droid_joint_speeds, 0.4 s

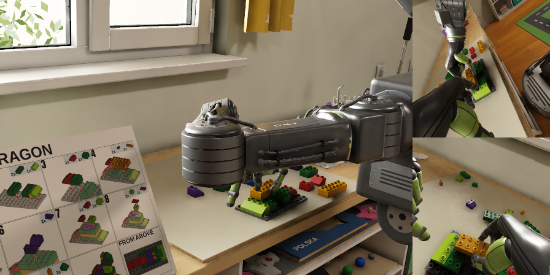R joints 72 24 -90 125 32 -80 102, 388 55 59, -2 33 -94, 99 12 2, 16, tips 15 24 124, 15 65 125, 6 45 63, -10 43 56, -22 42 51. L joints 84 77 -90 129 105 -54 -34, 330 201 93, 1 0 -100, -18 98 0, 72, tips 15 12 123, 15 -105 124, 7 -44 74, -10 -40 66, -22 -39 60. Torso joints 298. Base. Camera -398 1085 558, 67 -69 -28, -70 -71 6

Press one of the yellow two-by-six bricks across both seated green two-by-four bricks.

[0.01, 0.00, 0.01, 0.01, 0.01, -0.01, 0.00, 0.99, 0.004, 0.001, 0.000, 0.000, 0.000, 0.000, 0.000, 0.000, 0.000, 0.000, 0.000, 0.000, 0.000, 0.000, 0.000, 0.00, 0.00, 0.00, 0.00, 0.00, 0.00, 0.00, 0.25, 0.000, 0.000, 0.000, 0.000, 0.000, 0.000, 0.000, 0.000, 0.000, 0.000, 0.000, 0.000, 0.000, 0.000, 0.000, 0.000, 0.000, 0.000, 0.000]
